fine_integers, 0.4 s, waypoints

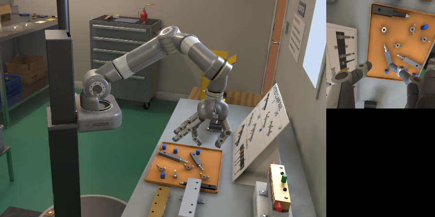R 415 -458 109, -1 1 -100, -91 41 1, 47, tips 0 -36 176, 30 124 157, 0 34 178, -30 125 157. Base. Camera -148 -1534 730, 30 87 -38, 95 -31 5
41529,-45835,10871,17009,-26366,-168,4672,0,-3623,17585,3034,12436,15736,0,3379,17820,-3034,12465,15696,0,0,0

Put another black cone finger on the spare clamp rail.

37646,-52925,9593,10270,-29667,-40,4659,0,-3660,17590,3034,12432,15746,0,3393,17839,-3034,12458,15704,8,0,-1
